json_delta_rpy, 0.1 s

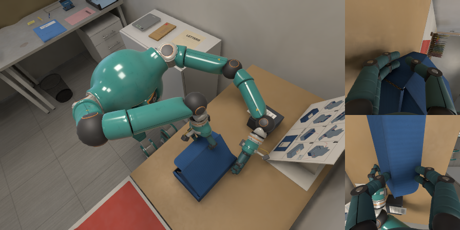R 518 24 993, 13 1 -99, -99 0 -13, 53, tips 0 -36 145, 12 35 147, -12 35 147. L 663 67 850, 9 -85 -52, 6 -52 85, 10, tips 0 14 145, 12 -13 146, -12 -13 146. Base. Camera 727 -208 1678, -48 28 -83, 67 73 -14

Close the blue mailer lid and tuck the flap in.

{"right": {"grip": 0.41}}
